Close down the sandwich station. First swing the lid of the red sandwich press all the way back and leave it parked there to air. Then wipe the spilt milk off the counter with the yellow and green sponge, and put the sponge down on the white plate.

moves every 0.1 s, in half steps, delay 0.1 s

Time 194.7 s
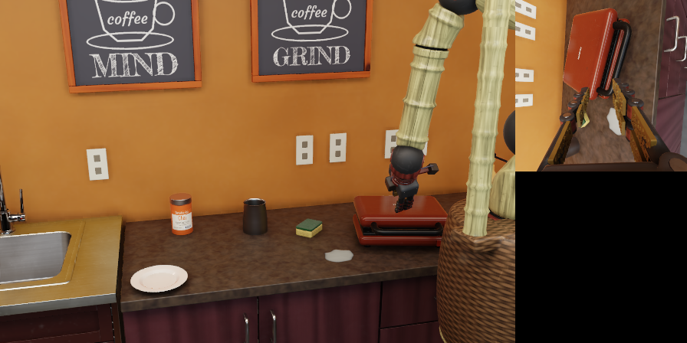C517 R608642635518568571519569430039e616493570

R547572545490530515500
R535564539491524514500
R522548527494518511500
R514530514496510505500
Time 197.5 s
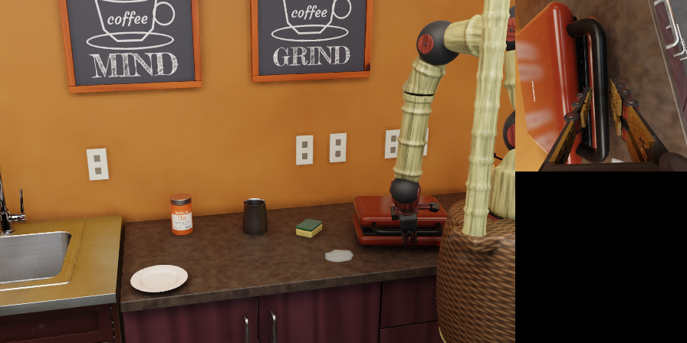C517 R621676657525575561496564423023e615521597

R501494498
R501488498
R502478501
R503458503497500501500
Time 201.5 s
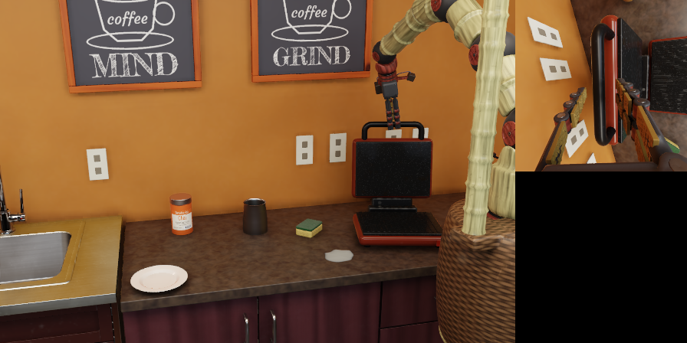C517 R623596743523591533497535406050e632494623

R451448443496482488500
R433486434496478488500
R423520433496476488500
R421550438495476485500
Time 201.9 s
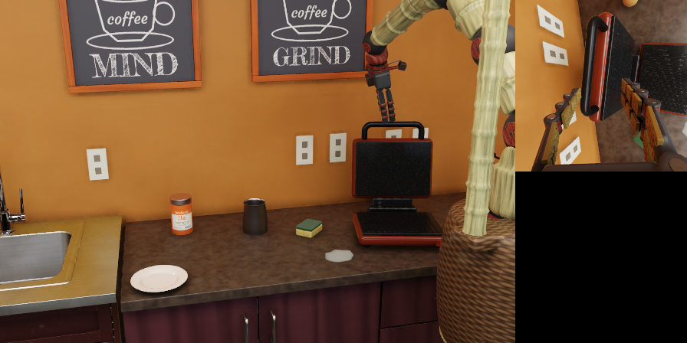C517 R611592730525590535514532406077e626487615

R422560447497476486500
R425568455496476488500
R427572460496476488500
R430576463496476488500
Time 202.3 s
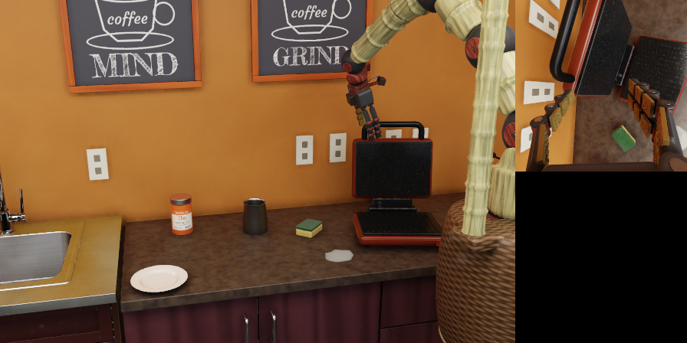C517 R594607721528588537534527410090e616491613

R430580465496476488500
R430578470496476488500
R430580471496476488500
R431580474497476490500
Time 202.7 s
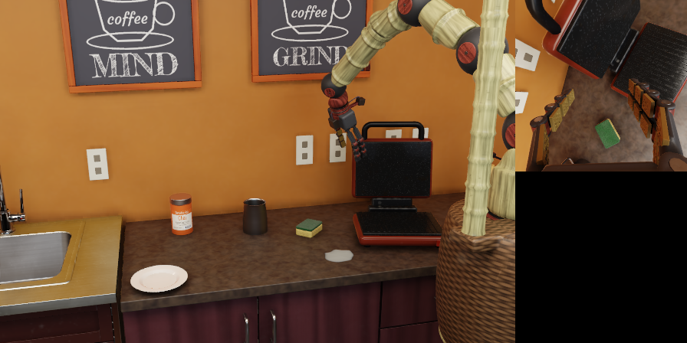C517 R579624714530587540551521417090e604501615

R433582475497476490500
R433582475496476488500
R432582477496476488500
R431582478498476489500
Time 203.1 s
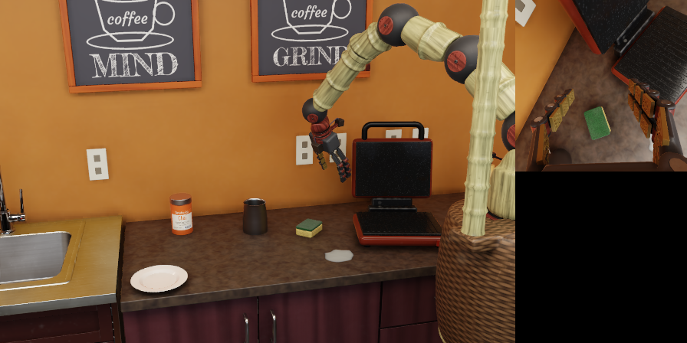C517 R564642710531585542566513426090e592514617

R431582478498476489500
R434584477498476489500
R436580478497476490500
R445570482497478490500
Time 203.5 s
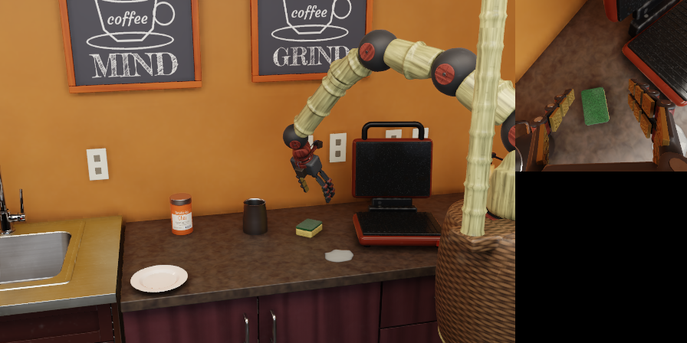C517 R549660705531583546579504438090e581531616

R454556485498482493500
R470538489500488496500
R483522494501492498500
R493506495500496500500
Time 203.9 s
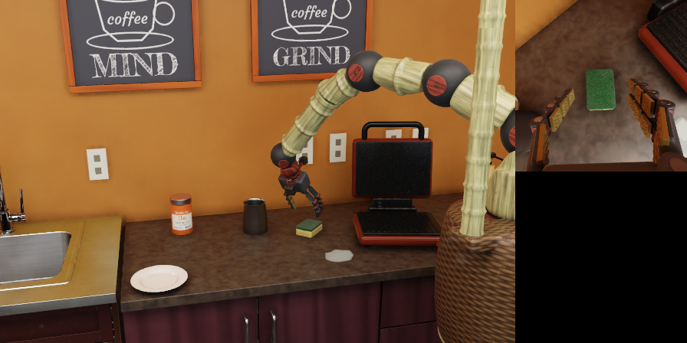C517 R541670703531582548584500446090e575541616

hold
R503494499
hold
hold
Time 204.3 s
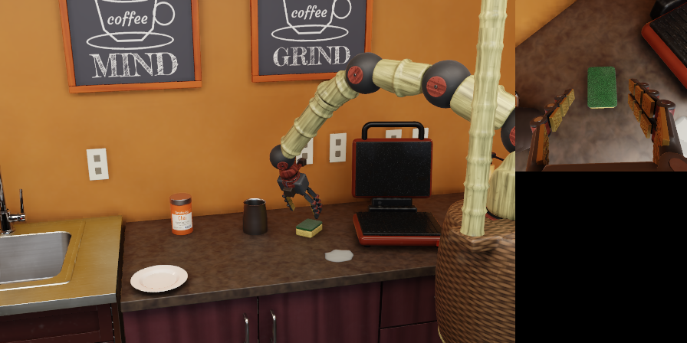C517 R541670703531582548584500446090e575541615

hold
hold
hold
hold
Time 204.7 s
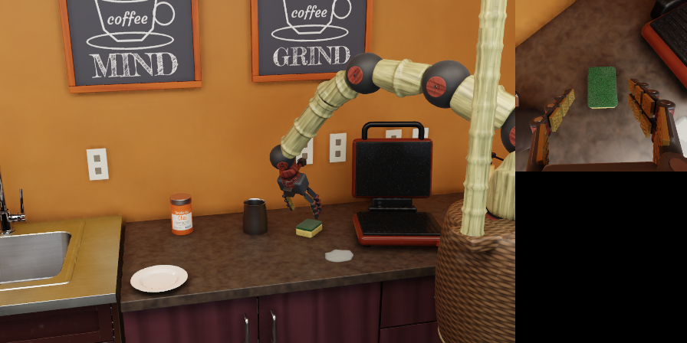C517 R541670703531582548584500446090e575541615

R506502500
R509514505
R515532512
R517546517
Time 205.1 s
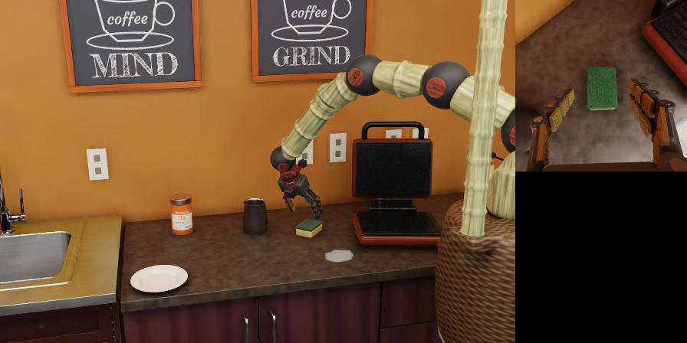C517 R542674705531582548584500446090e575544617

R518554520
R518552520502500501464
R516538515
R511522506
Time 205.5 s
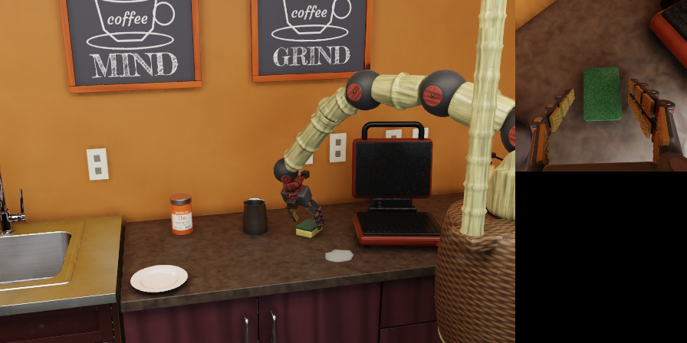C517 R545685709531582548584500446090e576555620

R506506502
hold
R503496497
R503496497500500500473
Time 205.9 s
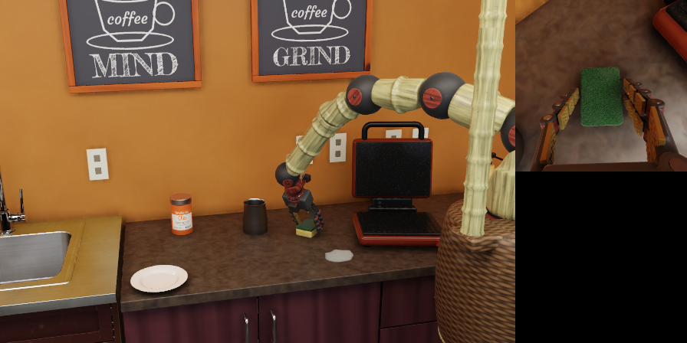C517 R545686709531582548584500446066e577556620

R503496499
hold
hold
R503496497
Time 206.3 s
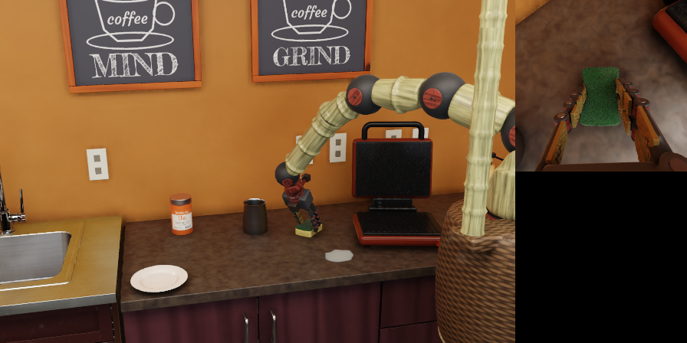C517 R545686709531582548584500446050e576556620

R503488497500496500500
R503476497500492500500
R502456490499488502500
R501440475499482502500
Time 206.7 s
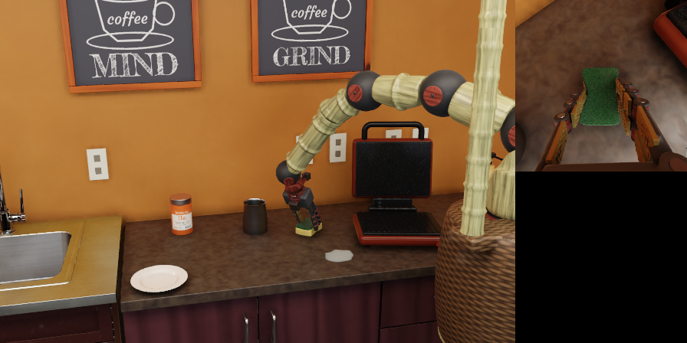C517 R545683709528582549587500451049e577550620

R500448442500474500500
R501470411500470500500
R500492393500468500500
R498502392500466500500
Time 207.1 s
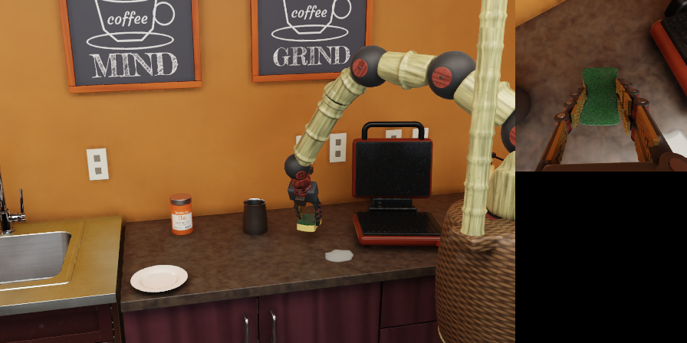C517 R544676693517582555595501470049e578533612

R498510390499466497500
R499510395498468499500
R500508408498472499500
R503504424500478500500
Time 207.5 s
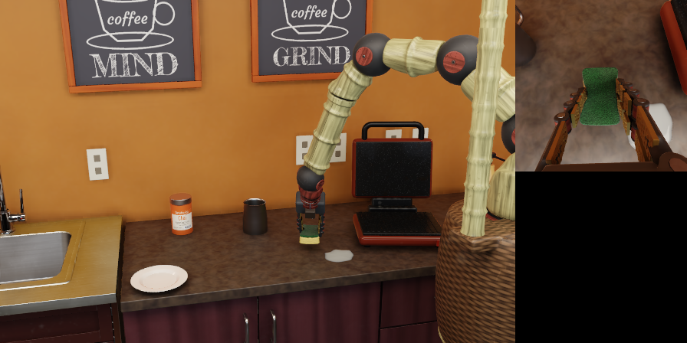C517 R544678672504582557600500493049e578527602

R503502448500484500500
R502500467498490499500
R503500486
hold
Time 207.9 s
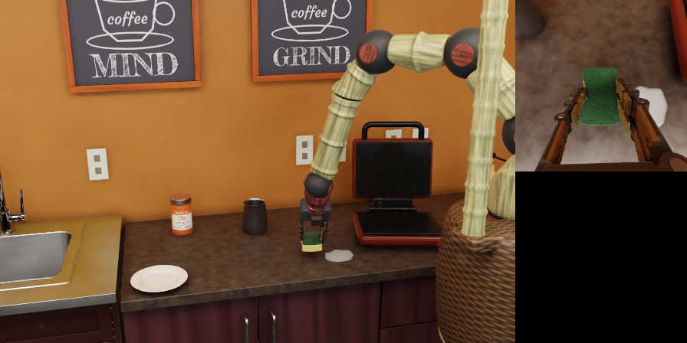C517 R543679664500582557600499501049e578526598

R504498500499500502500
hold
hold
R507506498
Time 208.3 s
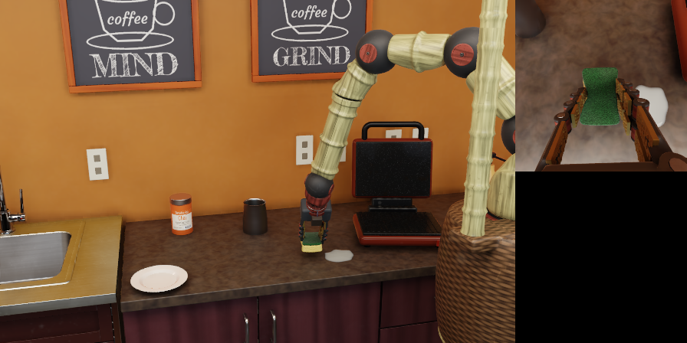C517 R544679664499582557600500501049e578526598

R509520499
R516534502
R524538505
R542526507
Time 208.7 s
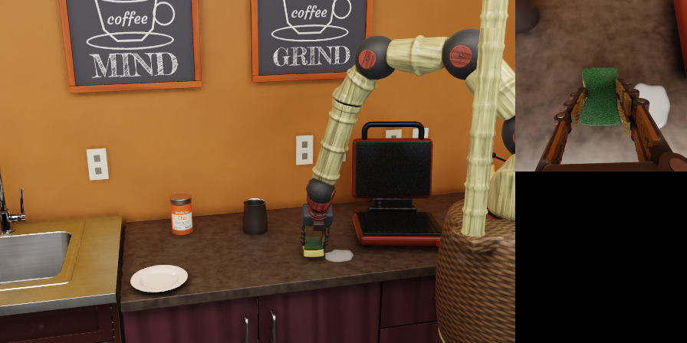C517 R546686665499582557600500501049e578531600

R562512511
R576502514
R582502514
R581502511
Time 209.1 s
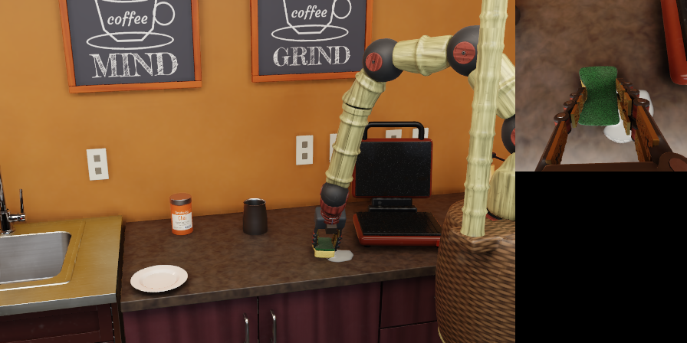C517 R559687668498582557600501501050e586531603

R578502503
R564500477
R548500447
R532500426
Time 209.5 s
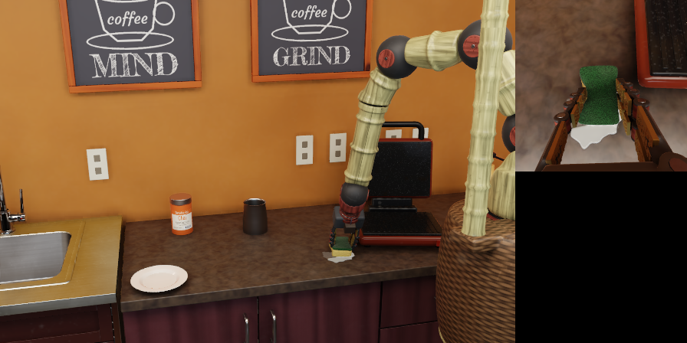C517 R571687665498582557600501502050e593529603

R519500422
R498502426
R474502437
R452500452
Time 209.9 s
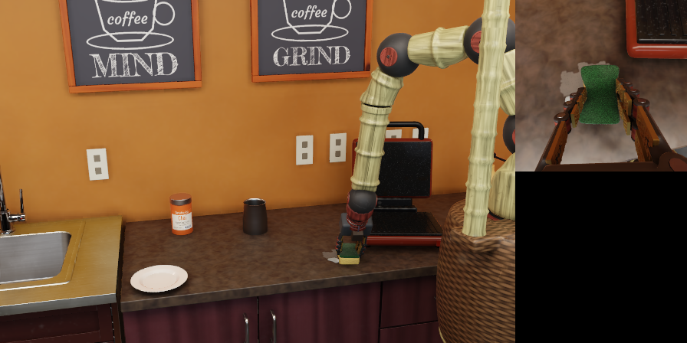C517 R571687650499582557600501501050e589528595

R436500465
R427500473
R426500475
R428494475
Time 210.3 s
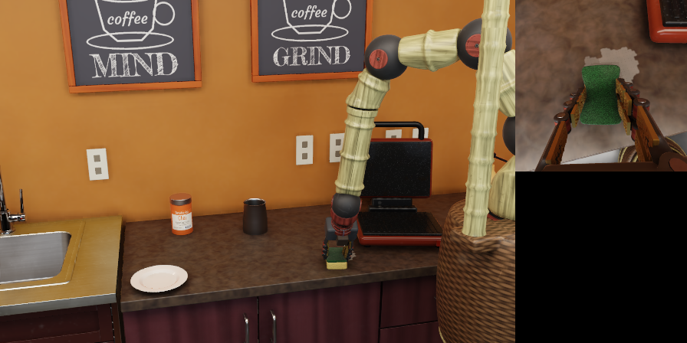C517 R557687645500582557600500501050e579529589

R432482477499496502500
R445450482499490502500
R456422488500486500500
R438428488499482502500
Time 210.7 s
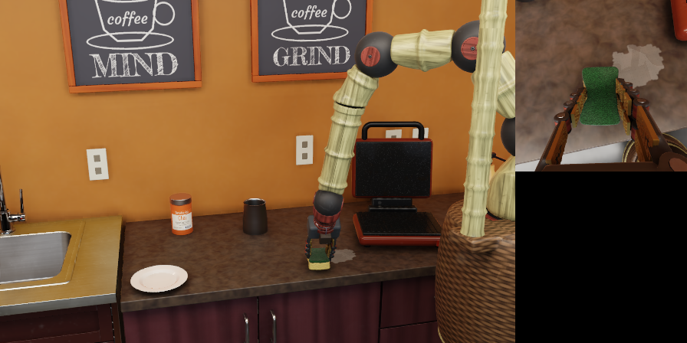C517 R544679641497582557600500507049e577523584

R413460480499480502500
R393486479500480500500
R384496478500480500500
R384500478500480500500
